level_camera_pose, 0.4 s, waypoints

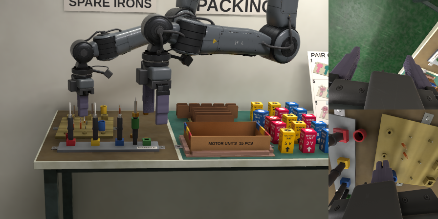R -263 441 1510, -1 100 0, -46 -1 89, 2. L -14 322 1114, 0 100 0, -33 0 94, 94. Base. Camera 528, 1 27 96, 100 -3 0
R434610627499600500454499589002 L496581528500600500467500594094 B500500500

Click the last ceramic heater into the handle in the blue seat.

R454595613500600500476500597000 L497581528
